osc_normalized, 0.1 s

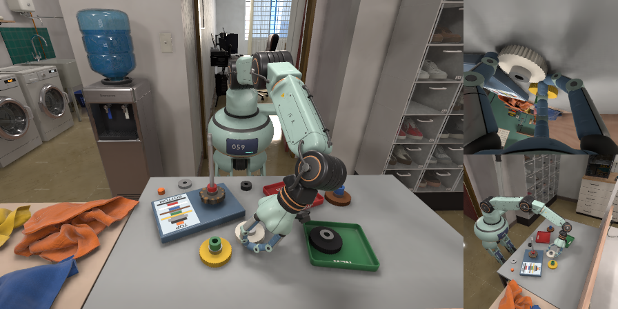R 621 -13 21, -10 -52 -85, 97 -22 2, 49, tips 0 -78 146, 8 9 146, -5 7 145. Base. Camera 1043 -61 480, -89 1 -46, 1 100 0

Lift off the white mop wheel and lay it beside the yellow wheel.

[0.000, 0.000, 0.000, 0.000, 0.000, 0.000, 0.21, 0.000, -0.078, -0.012, 0.050, 0.040, 0.023, -0.045, 0.036, 0.021, 0.000, 0.000, 0.000]
